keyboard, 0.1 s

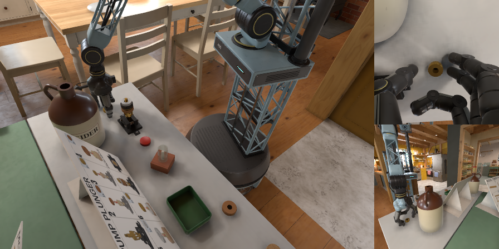R -323 743 808, 0 100 0, -50 0 87, 57, tips 0 -49 176, 30 30 178, 0 31 178, -30 -25 119. Camera 767, 5 72 69, 100 -7 0

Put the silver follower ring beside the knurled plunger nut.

> r11 k1 j1 x1
